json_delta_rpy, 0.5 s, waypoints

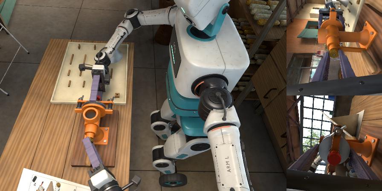R 444 134 159, 2 100 0, 0 0 -100, 88. L 447 290 159, 48 -87 -10, -22 0 -98, 26. Base. Camera 305 578 835, -6 -59 -80, -100 2 6

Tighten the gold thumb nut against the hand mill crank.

{"right": {"position": {"x": -0.1, "y": -0.1, "z": -0.1}, "rotation": {"roll": -0.1, "pitch": 0.0, "yaw": 0.0}, "grip": 0.61}, "left": {"position": {"x": 0.5, "y": 0.2, "z": 0.3}, "rotation": {"roll": 0.0, "pitch": -38.7, "yaw": 0.0}, "grip": 0.00}}
